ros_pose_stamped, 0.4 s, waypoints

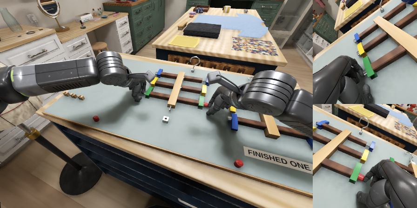R 498 -132 32, 6 28 -96, 98 -22 0, 13, tips 15 28 124, 14 70 126, 6 43 74, -10 40 66, -21 39 59. L 549 140 16, 0 -5 -100, -99 14 -1, 9, tips 18 -31 107, 17 -66 109, 7 -44 74, -10 -40 66, -22 -39 59. Base. Camera 158 12 390, 69 11 -72, 14 -99 -2
right_pose: {position: {x: 0.4984, y: -0.1324, z: 0.0319}, orientation: {x: -0.772, y: -0.619, z: -0.113, w: 0.090}}
right_gripper: {position: 0.0135}
right_thumb: {thumb_x: 0.0152, thumb_y: 0.0284, thumb_z: 0.1243}
right_index: {index_x: 0.0140, index_y: 0.0703, index_z: 0.1261}
right_middle: {middle_x: 0.0059, middle_y: 0.0433, middle_z: 0.0741}
right_ring: {ring_x: -0.0097, ring_y: 0.0402, ring_z: 0.0660}
right_little: {little_x: -0.0214, little_y: 0.0386, little_z: 0.0594}
left_pose: {position: {x: 0.5489, y: 0.1405, z: 0.0165}, orientation: {x: 0.655, y: -0.756, z: 0.020, w: 0.017}}
left_gripper: {position: 0.0093}
left_thumb: {thumb_x: 0.0178, thumb_y: -0.0307, thumb_z: 0.1068}
left_index: {index_x: 0.0171, index_y: -0.0665, index_z: 0.1088}
left_middle: {middle_x: 0.0065, middle_y: -0.0436, middle_z: 0.0739}
left_ring: {ring_x: -0.0098, ring_y: -0.0402, ring_z: 0.0661}
left_little: {little_x: -0.0215, little_y: -0.0386, little_z: 0.0594}
base: {forward: 0.0000, left: 0.0000, turn_left: 0.000}

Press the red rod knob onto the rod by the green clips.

right_pose: {position: {x: 0.4980, y: -0.1300, z: 0.0318}, orientation: {x: -0.758, y: -0.633, z: -0.120, w: 0.099}}
right_gripper: {position: 0.0088}
right_thumb: {thumb_x: 0.0150, thumb_y: 0.0285, thumb_z: 0.1243}
right_index: {index_x: 0.0160, index_y: 0.0609, index_z: 0.1252}
right_middle: {middle_x: 0.0057, middle_y: 0.0431, middle_z: 0.0740}
right_ring: {ring_x: -0.0097, ring_y: 0.0404, ring_z: 0.0654}
right_little: {little_x: -0.0212, little_y: 0.0386, little_z: 0.0594}
left_pose: {position: {x: 0.5482, y: 0.1367, z: 0.0153}, orientation: {x: 0.640, y: -0.768, z: 0.020, w: 0.020}}
left_gripper: {position: 0.0062}
left_thumb: {thumb_x: 0.0179, thumb_y: -0.0308, thumb_z: 0.1068}
left_index: {index_x: 0.0180, index_y: -0.0610, index_z: 0.1070}
left_middle: {middle_x: 0.0065, middle_y: -0.0439, middle_z: 0.0737}
left_ring: {ring_x: -0.0099, ring_y: -0.0402, ring_z: 0.0654}
left_little: {little_x: -0.0213, little_y: -0.0386, little_z: 0.0595}
base: {forward: 0.0001, left: -0.0001, turn_left: 0.000}
